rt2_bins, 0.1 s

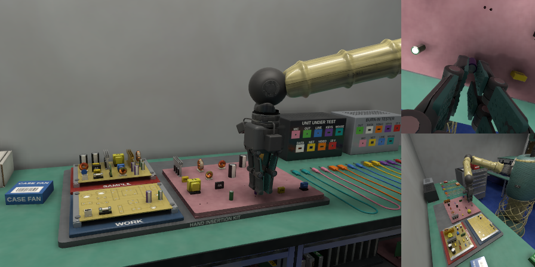R 664 -293 65, 0 0 -100, -25 -97 0, 11. Camera 144 251 359, 80 -56 -23, -57 -82 3

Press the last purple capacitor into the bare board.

0 129 133 134 128 128 128 255
